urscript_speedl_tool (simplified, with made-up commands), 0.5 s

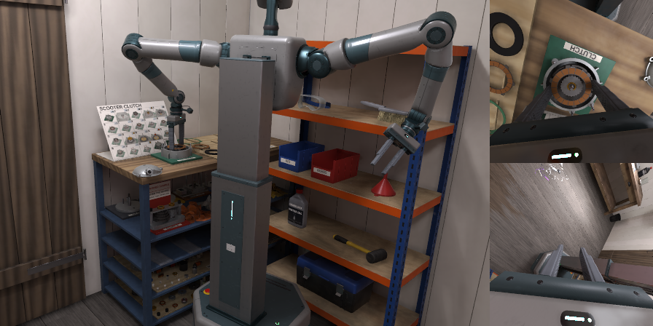R 523 426 1487, -61 71 -35, -78 -60 16, 42. L -343 540 2155, 0 100 0, -30 0 -95, 101. Base. Camera 1470, 1 28 96, 100 -4 0

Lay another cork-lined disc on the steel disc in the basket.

right: speedl(in_tool([0.000, 0.000, 0.000, 0.00, 0.00, 0.00]), a=5)
right: rq_move(170)
left: speedl(in_tool([0.000, 0.000, 0.006, 0.00, 0.00, 0.00]), a=5)
left: rq_move(26)
set_base([0.000, 0.000, 0.000])
